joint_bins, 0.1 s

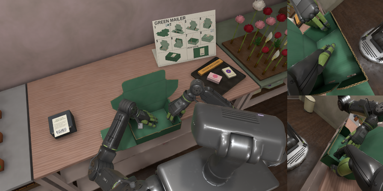R joints 32 29 -31 108 73 -93 -44, 396 -99 866, 0 -1 -100, -4 100 -1, 15, tips 16 35 123, 23 65 124, 5 65 124, -10 43 56, -22 41 51. L joints 41 23 -43 101 57 -98 -30, 429 98 843, -5 31 -95, -14 94 31, 30, tips 56 -104 75, 27 -143 97, 6 -155 100, -17 -145 97, -40 -123 85. Torso joints 409. Base. Camera -68 207 1806, 58 -17 -80, -35 -93 -6

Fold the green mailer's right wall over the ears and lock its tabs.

129 128 128 129 129 127 129 1 128 128 128 128 128 128 128 128 128 128 128 128 128 128 128 128 128 128 128 128 128 128 78 128 128 128 128 128 128 128 128 128 128 128 128 128 128 128 128 128 128 128
